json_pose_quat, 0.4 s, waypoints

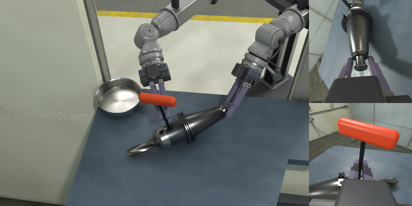R 839 176 138, 38 84 -39, 86 -48 -19, 7. L 655 232 69, 72 14 -68, -35 -77 -53, 35. Camera 1184 698 930, -34 -55 -76, -81 58 -6
{"right": {"position": [0.839, 0.176, 0.138], "rotation": [0.346, -0.743, -0.376, -0.433], "gripper": 0.007}, "left": {"position": [0.655, 0.232, 0.069], "rotation": [0.194, -0.873, 0.276, -0.353], "gripper": 0.035}}

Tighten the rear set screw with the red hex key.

{"right": {"position": [0.836, 0.175, 0.138], "rotation": [0.276, -0.785, -0.279, -0.480], "gripper": 0.000}, "left": {"position": [0.656, 0.231, 0.069], "rotation": [0.193, -0.872, 0.276, -0.355], "gripper": 0.000}}
